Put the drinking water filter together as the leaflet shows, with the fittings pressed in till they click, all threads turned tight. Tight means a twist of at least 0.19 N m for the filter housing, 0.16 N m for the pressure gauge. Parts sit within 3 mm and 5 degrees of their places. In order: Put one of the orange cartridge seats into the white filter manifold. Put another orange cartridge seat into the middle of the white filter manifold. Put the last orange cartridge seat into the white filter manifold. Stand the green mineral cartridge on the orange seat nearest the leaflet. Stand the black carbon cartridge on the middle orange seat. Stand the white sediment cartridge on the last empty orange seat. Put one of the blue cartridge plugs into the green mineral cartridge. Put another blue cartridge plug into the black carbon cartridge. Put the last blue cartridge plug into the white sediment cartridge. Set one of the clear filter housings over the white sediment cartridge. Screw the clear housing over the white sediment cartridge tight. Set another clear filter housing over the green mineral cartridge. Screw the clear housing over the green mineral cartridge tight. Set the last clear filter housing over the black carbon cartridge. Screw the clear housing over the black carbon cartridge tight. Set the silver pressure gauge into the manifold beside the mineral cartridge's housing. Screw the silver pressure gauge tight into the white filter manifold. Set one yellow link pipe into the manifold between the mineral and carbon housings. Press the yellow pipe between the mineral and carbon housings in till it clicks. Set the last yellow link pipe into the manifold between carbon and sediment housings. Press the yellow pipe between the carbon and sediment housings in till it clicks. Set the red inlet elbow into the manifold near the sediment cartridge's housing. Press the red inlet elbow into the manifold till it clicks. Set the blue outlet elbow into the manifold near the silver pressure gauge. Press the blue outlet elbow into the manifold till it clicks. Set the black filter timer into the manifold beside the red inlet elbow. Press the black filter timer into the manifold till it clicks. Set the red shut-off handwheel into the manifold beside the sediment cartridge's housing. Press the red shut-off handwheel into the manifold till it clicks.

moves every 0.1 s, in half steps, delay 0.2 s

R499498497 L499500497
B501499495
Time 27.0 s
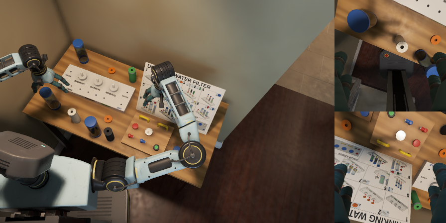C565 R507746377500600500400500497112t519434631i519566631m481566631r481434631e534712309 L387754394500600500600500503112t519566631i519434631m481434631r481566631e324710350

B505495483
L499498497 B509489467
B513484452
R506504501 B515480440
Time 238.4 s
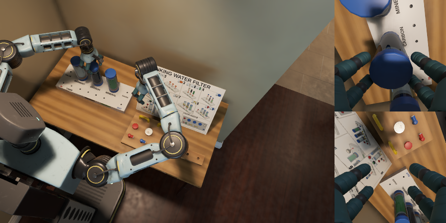C565 R492753387500600500420500440051t519466631i519533631m481534631r481467631e518709315 L422781442500600500455500411054t519535631i519466631m481468631r481533631e353717407

L498498499500348500500
L498498499500348500500
L497500497500348500500
L496498498502348501500
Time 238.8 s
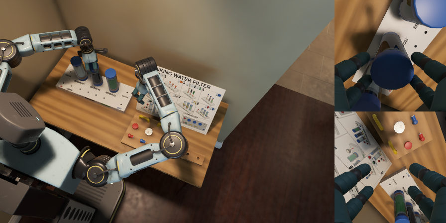C565 R492753387500600500420500440051t519466631i519533631m481534631r481467631e518709315 L422781442500600500546500411054t519535631i519465631m481465631r481535631e354715407

L497498497502346501500e506486496
L498498499502346501500
L498500499500346500500
L498498499500348500500
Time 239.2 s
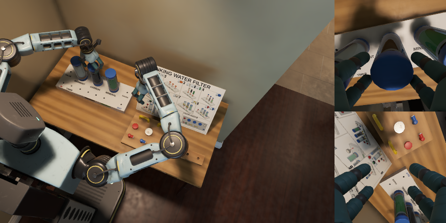C565 R492753387500600500420500440051t519466631i519533631m481534631r481467631e518709315 L422781442500600500594500466054t519535631i519465631m481465631r481535631e355713406

L499498497500348500500e509484493
L499498497500348500500
L497500497502348501500
L496500498502348501500
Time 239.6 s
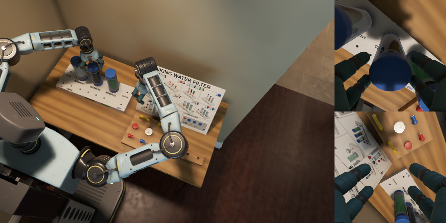C565 R492753387500600500420500440051t519466631i519533631m481534631r481467631e518709315 L422781442500600500587500549054t519535631i519465631m481465631r481535631e356711406

L496500498500348500500
L498498499500346500500
L498498499500346500500e515482491
L499498497500346500500
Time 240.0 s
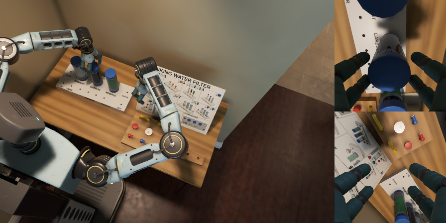C565 R492753387500600500420500440051t519466631i519533631m481534631r481467631e518709315 L422781442500600500521500598054t519535631i519465631m481465631r481535631e357708405

L496498498500348500500e508494497
L497500497500348500500
L496498498500348500500e504506502
L498498499500348500500
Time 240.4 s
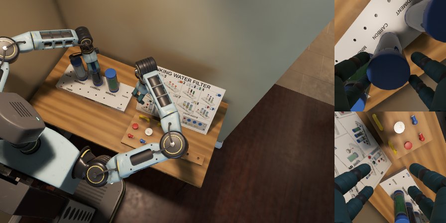C565 R492753387500600500420500440051t519466631i519533631m481534631r481467631e518709315 L422781442500600500432500573054t519535631i519465631m481465631r481535631e358706404

L498498499500348500500
L498498499500372500500
L497498497500418500500
L496500498500460500500
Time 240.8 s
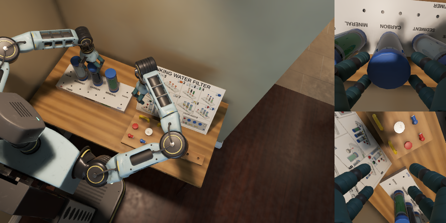C565 R492753387500600500420500440051t519466631i519533631m481534631r481467631e518709315 L422781442500600500401500510054t519535631i519465631m481465631r481535631e359705403

hold
hold
hold
Lt500495500i500505501m500505501r500495500
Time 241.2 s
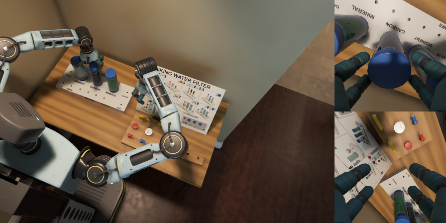C565 R492753387500600500420500440051t519466631i519533631m481534631r481467631e518709315 L422781442500600500400500493054t519535631i519465631m481465631r481535631e359705403

hold
Lt500495500r500495500
Lt500495500i500499500m500505500r500495500
Lt499500500i500499500m500505500r500495500
L497498497500502500500m500502500r500495500
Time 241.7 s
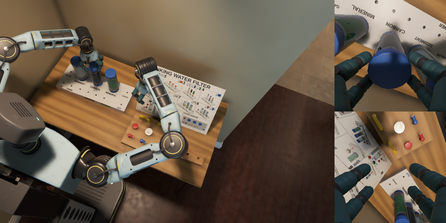C565 R492753387500600500420500440051t519466631i519533631m481534631r481467631e518709315 L422781442500600500400500493047t519531631i519467631m481470631r481530631e359705403

L499498497500514500500t500501500m500501500r500495500
L499500497500532500500t500497499i500504499m500504499r500497499
L498500499500570500500t500493499i500509498m500509498r500493498
L496500498500608500500t500490498i500514497m500515496r500487496
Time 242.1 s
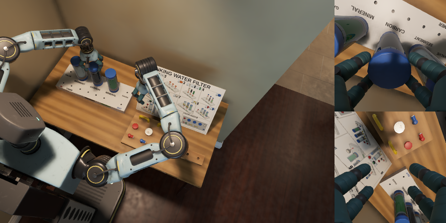C565 R492753387500600500420500440051t519466631i519533631m481534631r481467631e518709315 L422781442500600499400500499048t518531631i519467631m481470632r481528631e359705403

L496500498500636500500m500515496r500486496
L497498497500648500500i500513498r500487497
L497498497501652498500
L494498498500652500500
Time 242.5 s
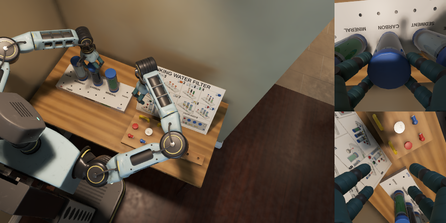C565 R492753387500600500420500440051t519466631i519533631m481534631r481467631e518709315 L422781442499600500421500561044t519529631i519468631m481472631r481526630e357708404

L494500498500652500500r500488497
L494500498500652500500
L494500499500652500500
L492498499500652500500
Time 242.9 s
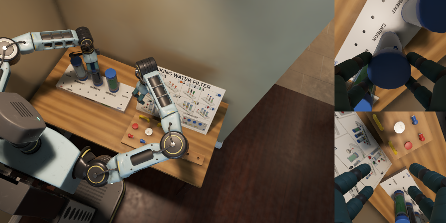C565 R493753386500600500420500440051t519466631i519533631m481534631r481467631e518709315 L422781442500600500504500600044t519529631i519468631m481472631r481526631e356711405

L491498501500654500500
L491500501500654500500e497512503
L493500501501652498500
L492500503501652498500
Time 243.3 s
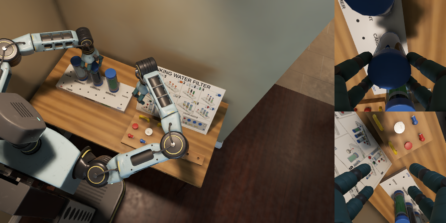C565 R493753386500600500420500440051t519466631i519533631m481534631r481467631e518709315 L422781441500600500578500563044t519529631i519469631m481472631r481526631e355713406

L492498503500652500500
L492500503500652500500
L493498506500652500500
L493500506500652500500
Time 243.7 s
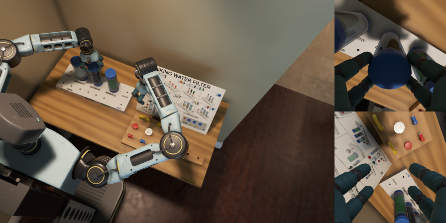C565 R492753386500600500420500440051t519466631i519533631m481534631r481467631e518709315 L422781441500600500599500483044t519529631i519469631m481472631r481527631e354715407

L496500505500652500500
L496500505501654498500e504504502
L498498506501654498500
L498498504501654498500
